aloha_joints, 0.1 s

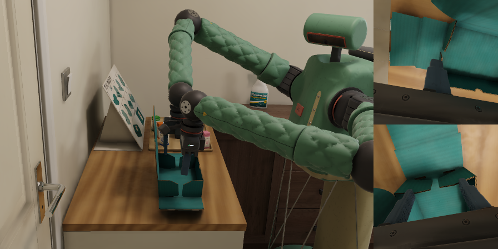R joints 119 19 -119 108 -68 66 -1, 683 54 74, 0 0 -100, -98 20 0, 79. L joints 99 57 -92 114 92 -89 46, 721 274 106, 10 -2 -99, -20 -98 0, 0. Torso joints 539. Camera 1033 1337 647, -27 -90 -33, -96 27 4
[1.724, 0.995, -1.600, 1.995, 1.604, -1.551, 0.795, 0.00, 2.085, 0.331, -2.078, 1.880, -1.180, 1.147, -0.026, 0.72, 0.539]

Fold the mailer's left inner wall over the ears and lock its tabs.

[1.714, 1.014, -1.593, 1.969, 1.627, -1.553, 0.752, 0.00, 2.073, 0.329, -2.086, 1.880, -1.188, 1.136, -0.023, 0.73, 0.538]
